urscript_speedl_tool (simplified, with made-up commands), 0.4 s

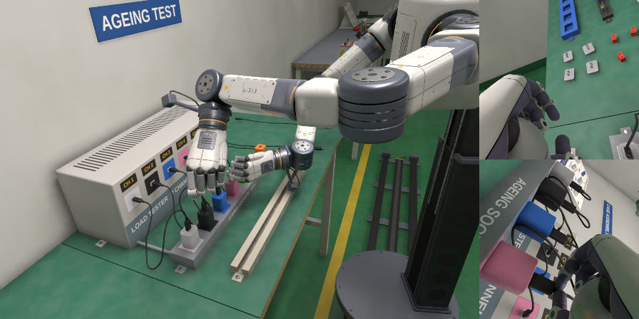R -70 486 819, -91 8 41, -42 -5 -91, 0, tips 15 36 106, 19 50 108, 6 45 62, -10 43 56, -22 42 51. L -112 391 569, -12 99 1, 13 0 99, 10, tips 18 -29 106, 18 -65 108, 7 -44 74, -10 -40 66, -21 -39 59. Base. Camera 608, -3 49 87, 100 7 0

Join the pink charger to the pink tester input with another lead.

right: speedl(in_tool([0.006, 0.000, 0.000, 0.00, 0.02, 0.00]), a=5)
right: rq_move(255)
right: set_thumb([0.003, 0.013, -0.010])
right: set_index([0.004, -0.010, -0.011])
right: set_middle([0.000, 0.000, 0.000])
right: set_ring([0.000, 0.000, 0.000])
right: set_little([0.000, 0.000, 0.000])
left: speedl(in_tool([0.000, 0.000, 0.000, 0.00, 0.00, 0.00]), a=5)
left: rq_move(229)
left: set_thumb([0.000, 0.000, 0.000])
left: set_index([0.000, 0.000, 0.000])
left: set_middle([0.000, 0.000, 0.000])
left: set_ring([0.000, 0.000, 0.000])
left: set_little([0.000, 0.000, 0.000])
set_base([0.000, 0.000, 0.000])
